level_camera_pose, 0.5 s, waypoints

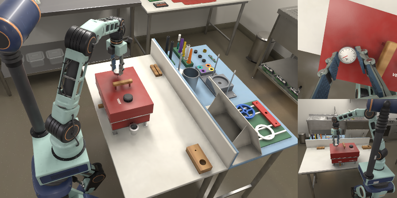R -124 883 1122, 0 100 0, 79 0 -62, 42. Base. Camera 1940, 4 70 71, 100 -6 0
R469721530500600500579500438042 B500500500

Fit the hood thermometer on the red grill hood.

R469723531500600500578500437032
